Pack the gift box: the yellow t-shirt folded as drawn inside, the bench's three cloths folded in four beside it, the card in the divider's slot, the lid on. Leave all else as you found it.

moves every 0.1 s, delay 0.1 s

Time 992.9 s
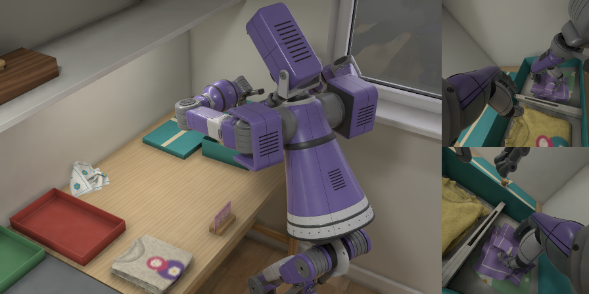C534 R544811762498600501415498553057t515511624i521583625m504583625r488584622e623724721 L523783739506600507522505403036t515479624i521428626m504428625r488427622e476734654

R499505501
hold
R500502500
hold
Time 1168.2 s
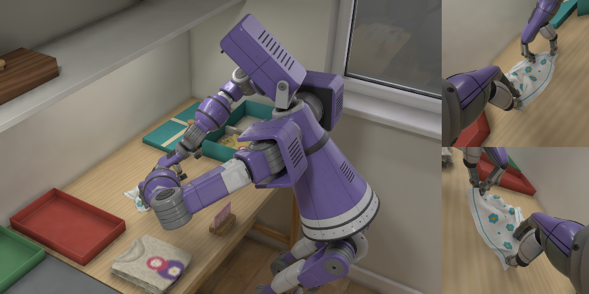C534 R452816663497600500402497480048t515515625i521578625m504578625r488579622e527729710 L442808623498600503558503419000t515463625i522451625m503455625r487453622e469737532

hold
hold
Rt500504500i500497500m500497500r500497500
Rt500506500i500495500m500495500r500495500
Ri500495500m500495500r500495500
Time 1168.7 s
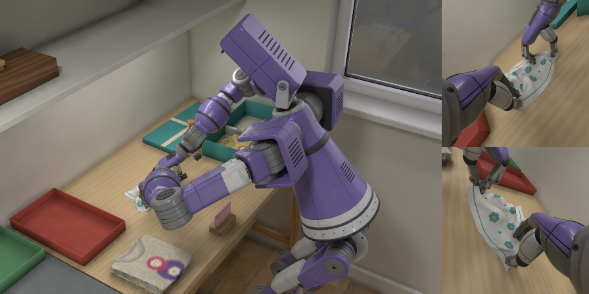C534 R452816663497600499402497480048t515515624i521578625m504578625r488579622e527730710 L442808623498600503558503419000t515463625i522451625m503455625r487453622e469737532

Rt500505500i500495500m500495500r500495500
Rt500505500i500495500m500495500r500495500
Ri500495500m500495500r500495500
Rt500505500i500495500m500495500r500495500
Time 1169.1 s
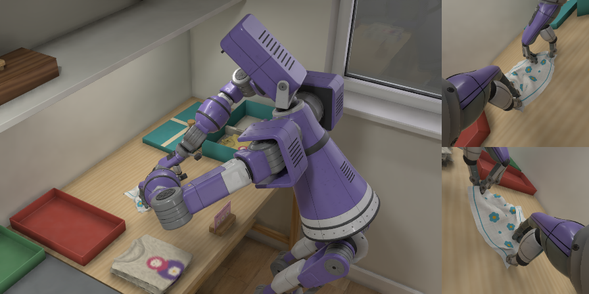C534 R452816663497600499402497480037t515519625i521571625m504571625r488572622e527730710 L442808623498600503558503419000t515463625i522451625m503455625r487453622e469737532

Rt501506500i500495500m500495500r500495500
Rt501506500i500495500m500495500r500495500
Rt501506500i500495500m500495500r500495500
Rt500506500i500495500m500495500r500495500
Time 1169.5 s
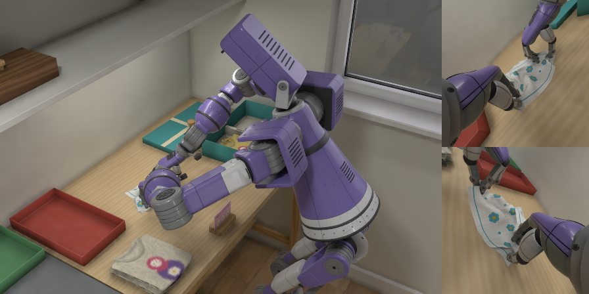C534 R452816663497600499402497480026t515523625i521565625m504565625r488566622e527730710 L442808623498600503558503419000t515463625i522451625m503455625r487453622e469737532

Rt500506500i500495500m500495500r500495500
Rt500507500i500495500m500495500r500495500
Rt500507500i500494500m500494500r500495500
Rt500507500i500494500m500494500r500495500
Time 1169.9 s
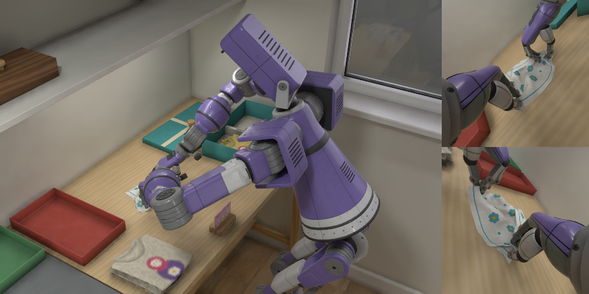C534 R452816663497600499402497480014t515529625i521559626m504558626r488559622e527730710 L442808623498600503558503419000t515463625i522451625m503455625r487453622e470737532

Rt500507500i500494500m500494500r500494500
Rt500507499i500494499m500494499r500494500
Rt501507499i500494498m500494499r500494500
Rt501504499i500497499m500499499r500494499
